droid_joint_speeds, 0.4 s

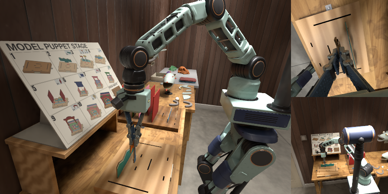R joints -36 48 13 76 -12 58 -38, 456 417 125, -1 -1 -100, 100 -1 -1, 3. Torso joints 401. Base. Camera 302 857 448, 25 -91 -33, -96 -27 3

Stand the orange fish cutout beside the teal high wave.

[-0.01, 0.05, -0.01, -0.03, -0.01, -0.02, 0.01, 1.00, 0.000, 0.000, 0.000, 0.000]
